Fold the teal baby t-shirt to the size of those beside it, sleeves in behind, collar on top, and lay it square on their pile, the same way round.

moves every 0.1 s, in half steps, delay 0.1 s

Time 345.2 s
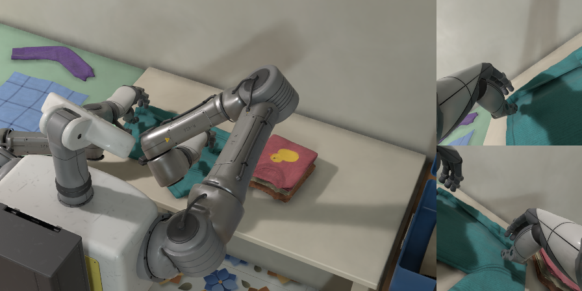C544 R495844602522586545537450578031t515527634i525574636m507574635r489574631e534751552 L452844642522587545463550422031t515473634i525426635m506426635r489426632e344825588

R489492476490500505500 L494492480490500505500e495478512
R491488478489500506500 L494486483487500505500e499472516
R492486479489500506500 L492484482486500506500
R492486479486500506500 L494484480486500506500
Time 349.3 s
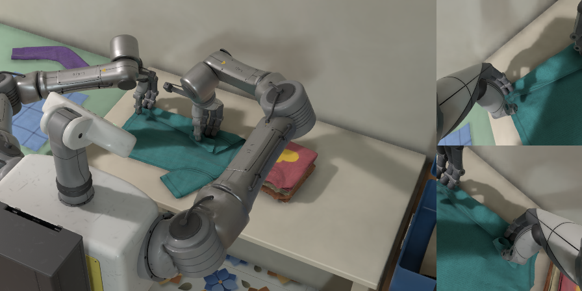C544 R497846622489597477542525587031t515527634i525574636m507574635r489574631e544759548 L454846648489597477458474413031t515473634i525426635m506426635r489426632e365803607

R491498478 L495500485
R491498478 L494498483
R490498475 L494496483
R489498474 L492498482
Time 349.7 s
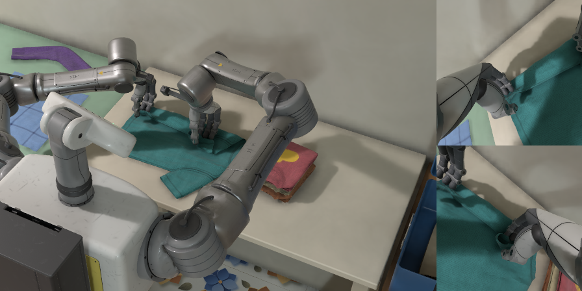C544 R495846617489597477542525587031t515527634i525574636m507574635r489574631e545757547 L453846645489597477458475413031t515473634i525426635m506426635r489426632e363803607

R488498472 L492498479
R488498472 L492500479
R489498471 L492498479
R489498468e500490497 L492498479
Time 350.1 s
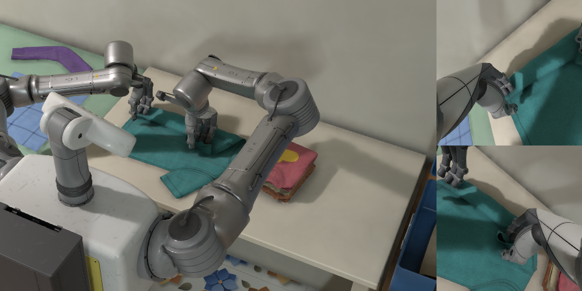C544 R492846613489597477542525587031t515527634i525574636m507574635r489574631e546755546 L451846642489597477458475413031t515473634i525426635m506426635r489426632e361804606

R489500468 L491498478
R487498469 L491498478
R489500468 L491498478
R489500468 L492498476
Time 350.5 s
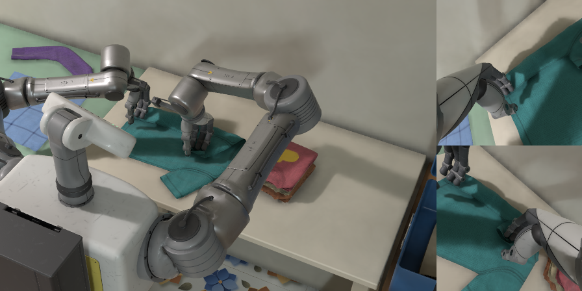C544 R490846607489597477542525587031t515527634i525574636m507574635r489574631e546753546 L449846638489597477458475413031t515473634i525426635m506426635r489426632e358804605

R490500466 L492498476
R492500468 L492496479504500498500
R492498468501500499500 L492494479506500497500
R492496471504500498500 L492492479506500497500
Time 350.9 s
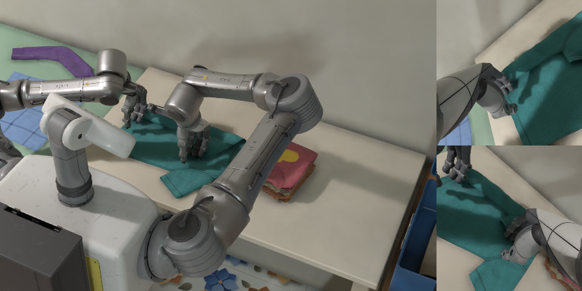C544 R487846600489597477542525587031t515527634i525574636m507574635r489574631e547751545 L447846634490597479458477412031t515473634i525426635m506426635r489426632e355805603

R492492471507500498500 L492492479506500497500
R495490473507500498500 L494492480506500497500
R495490473506500497500 L495490482506500497500e490496496
R496490475506500497500 L495490485504500498500e489492498
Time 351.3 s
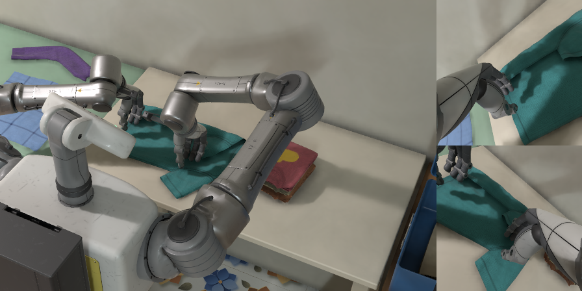C544 R486845595491598482543520588031t515527634i525574636m507574635r489574631e547748544 L446845630492598483457482411031t515473634i525426635m506426635r489426632e351805602

R495488476507500495500 L495490485504500498500
R498488479 L495490485504500498500
R498488482503500497500 L495490487504500498500
R498490485504500498500 L497492489
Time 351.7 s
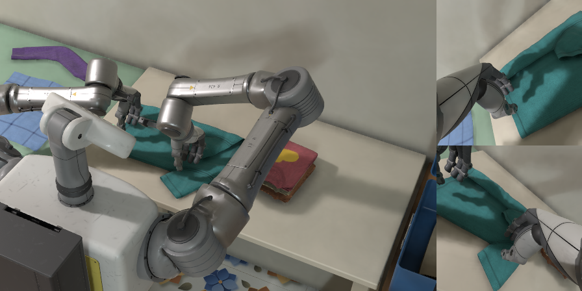C544 R485843591493599486543516589031t515527634i525574636m507574635r489574631e546745543 L445843628494599486457485411031t515473634i525426635m506426635r489426632e349804601

R498492487504500498500 L498494490503500500500
R498494490
L500496497
hold
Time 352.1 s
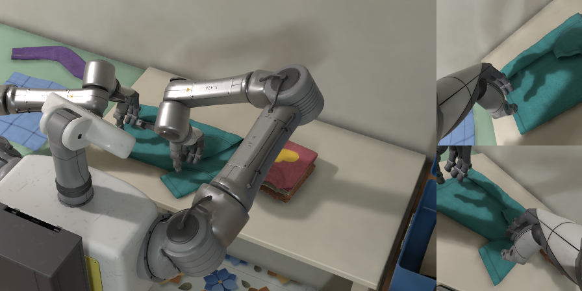C544 R485842589494599488543514589031t515527634i525574636m507574635r489574631e546744543 L444842627494599488457486411031t515473634i525426635m506426635r489426632e348804601

hold
R501500493501500499500i500498499m500499500r500499500 L498498490501500499500t500499500i500502500m500501500r500502500
R501500484t500501500m499500500 L495498485t500500501i500501500m500500501r500503500
R498500479504500498500t500508499i499494499m500498500 L494498480504500498500t501491498i500505499m500502499
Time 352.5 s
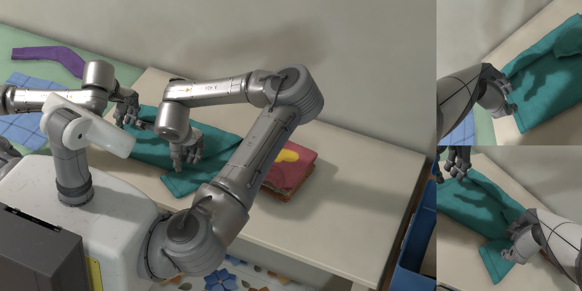C544 R485842588495599488543513589029t515528634i525572635m506573635r489573631e546744543 L443842625495599488457487411029t515472634i525427635m506426636r489428632e347804600

R498500476507500498500t500502500i500500501r500499500 L493498478507500498500t500499500i500501500m500501500
R499500475507500498500t500504499i500499500 L492502476507500498500t500497500i500501500m500502500
R499502475506500497500t500498501i500502501 L490502475506500497500t500490498i499505499m500504499
R497504473507500495500i500501500e486494506 L490504475506500497500t500501500i500501500m500501500
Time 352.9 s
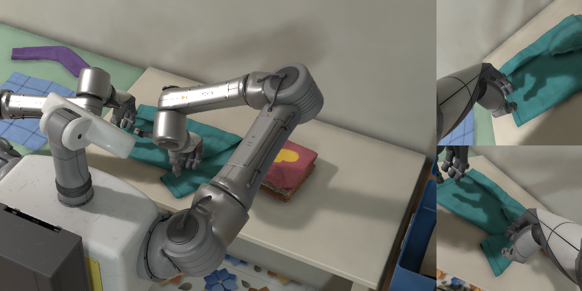C544 R484842584496600493543508590024t515531633i525571635m507572635r489573631e545743543 L442843621496600492457492410021t516467634i525430635m506429635r489429632e344805598

R496508475507500495500 L490504475507500495500i500499500
R498508476507500495500t500499500 L491508478508500497500m500499501
R498508479507500495500 L494508480508500497500
R499508483508500497500 L495508482507500498500t500500501
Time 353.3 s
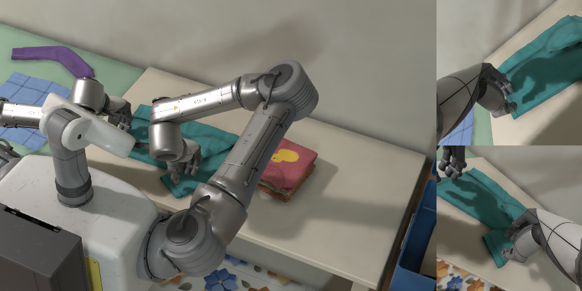C544 R484844580499600498544502590026t515529634i525572635m507572635r489573631e542743545 L440844617499600498457498410025t515470634i525429635m506429636r489429632e341808596

R499510486507500498500 L497508486506500497500
R500514489504500498500 L497510489504500498500
R500516492503500497500 L498514490504500498500
R500516492 L498516493
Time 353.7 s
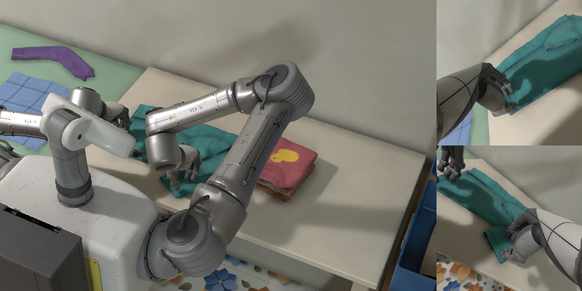C544 R484848578501600502544498590026t515529634i525572635m507572635r489573631e540745546 L439847615501600502457502410024t515469635i525429635m506429636r489429632e340811593

R501516493 L500518494
R500514494 L501514496
R501512496 L501510496
R500506497503500500500 L500504497
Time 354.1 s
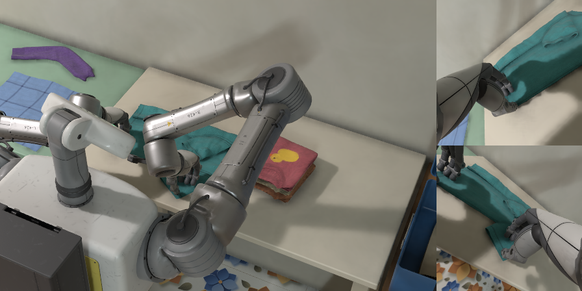C544 R483850577501600502544498590026t515530634i525572635m507572635r489573631e540747548 L439850615501600502457502410024t515469635i525429635m506429636r489429632e339813592

hold
R501504499
Rt500499501 Lt500501500
Rt500500501i500498500m500499501r500498500 Lt500497500m500502500r500502500
R504504501t500503501i500495500m500496501r500495500 L501500501t501494500i500503501m500505500r500506500
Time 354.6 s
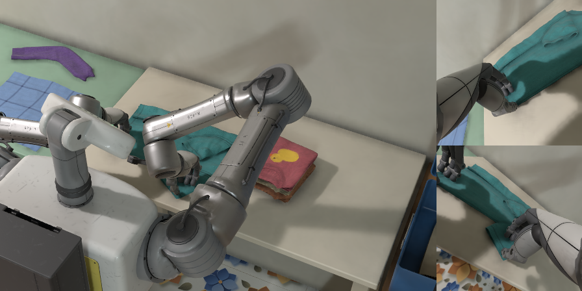C544 R483850577501600502543497590025t515530634i525571635m507571635r489572631e540747548 L439850615501600502457502410023t515468635i525429635m506430635r489430632e339813592

R504504504t501504500m500495500 L503500503m500505500
R506504505t501506500i500495500m500494500r500495500 L504500504t501494500i500504500m500505500r500506500
R506506505t501507500i500495500m500494500r500495500 L503502506t501495500i500506500m500505500r500506500
R506504505i500495500m500494500r500495500 L503500506t501495500i500506500m500505500r500506500
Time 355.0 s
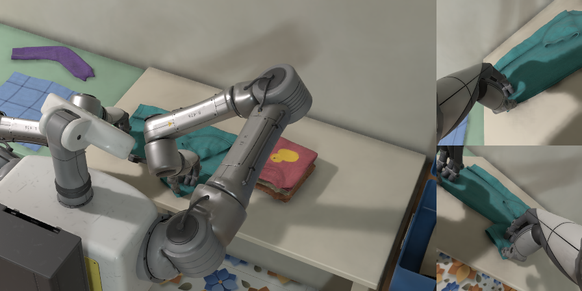C544 R484850578501600502544498590014t516534635i525564636m507564636r489565631e540747547 L440850616501600502457502410010t517461635i525435636m506437635r489438632e340813593

R506504505t500501500i500494500m500494500r500495500 L503500503t501494500i500505500m500505500r500506500
R506506505i500494500m500494500r500495500 L504502504t501495500i500506500m500505500r500506500
R506506505i500494500m500494500r500495500 L504502504t501495500i500506500m500505500r500506500
R506504505i500494499m500494499r500495500 L504500504t501494500i500506500m500505500r500506499
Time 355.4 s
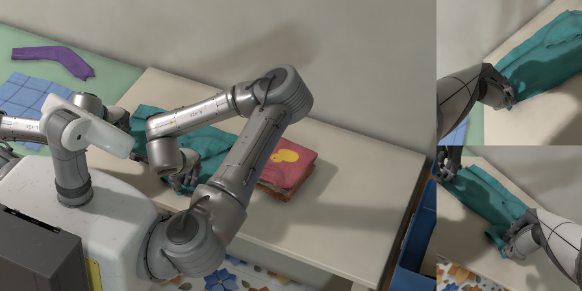C544 R485850579501600502543497590009t516533635i525558636m507558636r489560631e541747547 L440850617501600502457502410001t517458635i525441636m507442636r489444632e340813593

R506506505i500494499m500493499r500495500 L503502503t501492499i500507499m500506500
Ri500495499r500495500 L503502503t501495498i500507498m500506499
Rt502518495i498494497m499497498r500495500 Lt502487496i499507498m500504498r500501500
Rt504532489i497487494m499494496 Lt504472490i497514495m499507496
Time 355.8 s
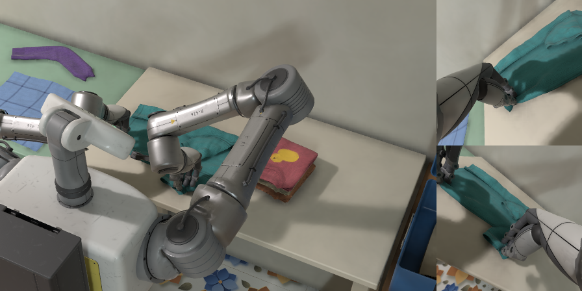C544 R485850580501600502544497590000t516537634i524552634m506552634r489553632e541747547 L441850618501600502457502410000t517459636i526445636m507445636r489448631e341813593

Rt505539482i496484491m499492494 Lt506459482i495520491m499510494
Rt504535483m499491495 L501502499501500499500t506456478i494522489m499512493
R501502499t504534483i493484492 Lt506456478
Rt504533484i495482491 Lt506457479i495523489
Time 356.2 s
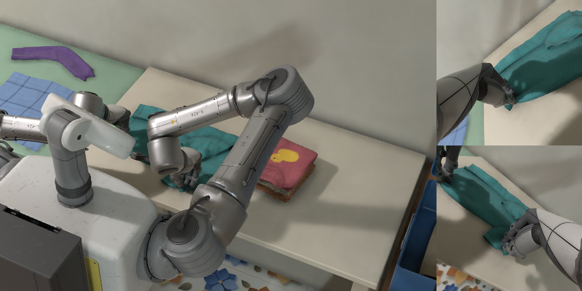C544 R485850580501600503544497590000t517541633i525553635m504551634r489552631e541747547 L441850618501600502457503410000t517457636i525444636m508444636r489449631e340813593

Rt504533484i495481491 Lt506457479
Rt503530485 Lt506457479
Rt503527486m502492496 Lt506458479
R503500500t502523488i494479490 L501500499t506458479
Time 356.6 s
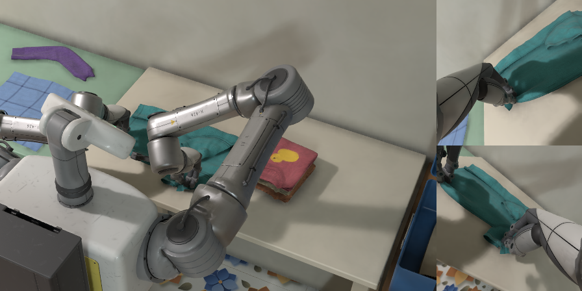C544 R485850580501600503543497590000t519551630i526554636m506545630r489551631e541747547 L441850618502600502457503410000t517456636i526444636m509443636r489449631e340813593

R503494503497500500500t502523488m500497499 L501498499499500501500t506458479
R505486507496500502500t502524488i493477489m499497500 L501496501497500503500t506458479
R506478511t502524487 L503492503496500502500t506458479
R508474512496500502500t502524486 L503490503496500502500t506458479
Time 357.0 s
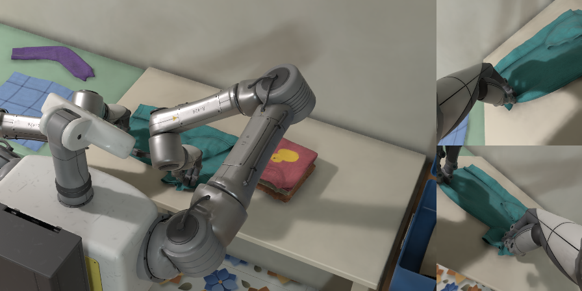C544 R486848582500600501543499590000t519551631i526556636m505542630r489551631e542745546 L441849618500600500457501410000t517456636i526444636m509443636r489449631e341812594

R509472514494500503500t502524486 L503490503494500503500t506458479
R511472518494500503500t502524486 L503490503494500503500t506458479
R514472521493500505500t502524487 L504488504493500505500t506458479
R512472522492500506500t502520489i493479490m500503500r500503500 L504490504490500505500t506458479
